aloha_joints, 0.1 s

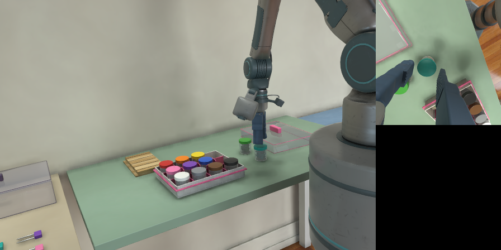R joints 6 38 122 13 25 -55, 460 -24 80, -7 10 -99, -60 79 12, 53. Torso joints 207. Base. Camera -383 721 482, 84 -47 -28, -51 -85 -10
[0.107, 0.669, 2.127, 0.220, 0.431, -0.964, 0.59, 0.207, 0.000, 0.000, 0.000]

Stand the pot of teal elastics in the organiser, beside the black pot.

[0.109, 0.684, 2.124, 0.226, 0.419, -0.972, 0.59, 0.207, 0.000, 0.000, 0.000]
